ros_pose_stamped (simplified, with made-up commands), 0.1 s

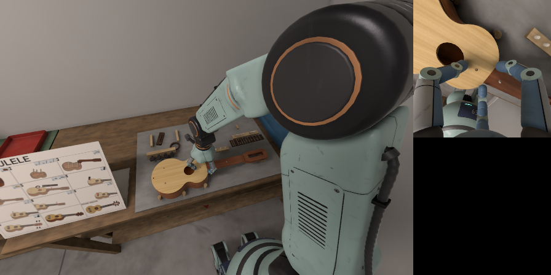R 366 122 86, 0 3 -100, 1 -100 -3, 54, tips 0 -36 147, 29 18 146, -30 18 146. Base. Camera 48 190 667, 62 -16 -77, -26 -97 0
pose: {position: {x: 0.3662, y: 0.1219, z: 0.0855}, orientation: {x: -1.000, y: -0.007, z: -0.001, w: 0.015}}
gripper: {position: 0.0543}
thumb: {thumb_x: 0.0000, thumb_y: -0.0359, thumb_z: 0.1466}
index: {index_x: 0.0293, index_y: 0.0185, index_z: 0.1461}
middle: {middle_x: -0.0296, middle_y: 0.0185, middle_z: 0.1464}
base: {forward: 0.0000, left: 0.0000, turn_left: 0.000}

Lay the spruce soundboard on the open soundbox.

pose: {position: {x: 0.3662, y: 0.1219, z: 0.0836}, orientation: {x: -1.000, y: -0.007, z: -0.002, w: 0.016}}
gripper: {position: 0.0398}
thumb: {thumb_x: 0.0000, thumb_y: -0.0285, thumb_z: 0.1448}
index: {index_x: 0.0231, index_y: 0.0132, index_z: 0.1438}
middle: {middle_x: -0.0230, middle_y: 0.0127, middle_z: 0.1443}
base: {forward: 0.0000, left: -0.0003, turn_left: 0.000}
